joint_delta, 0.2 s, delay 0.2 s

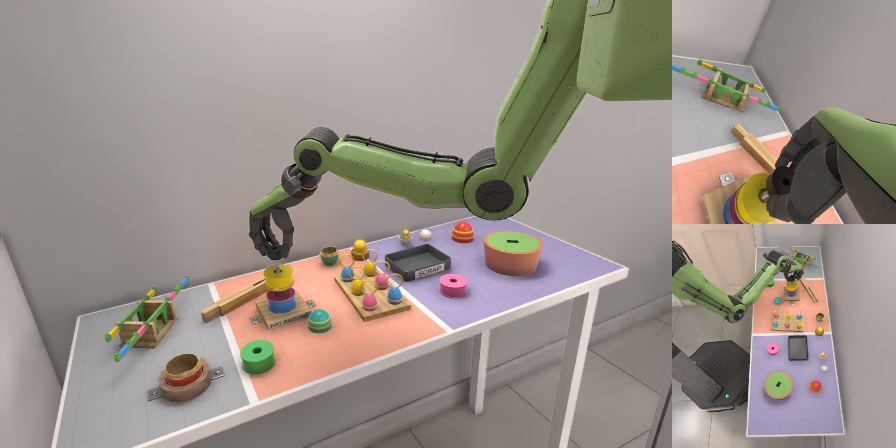R joints 15 8 91 -69 13, 572 -225 144, 0 0 -100, 98 -21 0, 28, tips 15 25 124, 21 68 125, 4 69 125, -13 63 121. Torso joints 825. Base. Camera 236 452 498, 27 -88 -38, -96 -27 -6

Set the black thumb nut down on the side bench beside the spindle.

R506489508488481485t501509498i499494499m500497499r500500500 B500500500
